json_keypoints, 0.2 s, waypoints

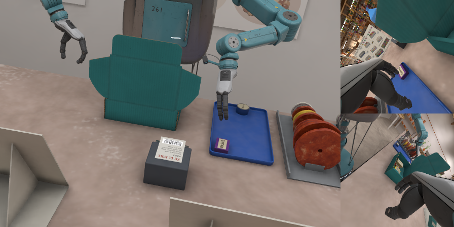R 427 -302 142, 20 -5 -98, 21 98 0, 54, tips 15 12 124, 21 81 125, 4 81 125. L 551 280 98, 1 23 -97, -100 6 0, 76, tips 15 -1 125, 21 -92 126, 4 -92 125. Base. Camera 1772 187 747, -87 -6 -50, -14 98 12
{"right": {"points": [403.2, -296.7, 259.1, 419.4, -338.5, 141.8, 434.9, -265.8, 141.5], "thumb": [15.1, 12.0, 124.2], "index": [20.9, 81.3, 125.5], "middle": [4.4, 81.3, 125.3]}, "left": {"points": [549.8, 252.4, 214.7, 503.4, 282.6, 97.9, 599.3, 276.6, 97.8], "thumb": [14.7, -1.0, 124.7], "index": [21.3, -92.3, 125.9], "middle": [3.9, -92.0, 124.9]}, "base": [0.0, 0.0, 0.000]}

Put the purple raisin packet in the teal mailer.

{"right": {"points": [403.2, -296.8, 258.9, 419.3, -338.5, 141.5, 434.8, -265.9, 141.3], "thumb": [15.3, 12.1, 124.1], "index": [20.9, 81.5, 125.5], "middle": [4.4, 81.5, 125.3]}, "left": {"points": [603.0, 254.3, 210.0, 557.6, 288.5, 93.9, 653.3, 281.6, 94.1], "index": [21.3, -92.5, 125.9], "middle": [3.8, -92.0, 124.9]}, "base": [-0.2, -0.2, 0.000]}
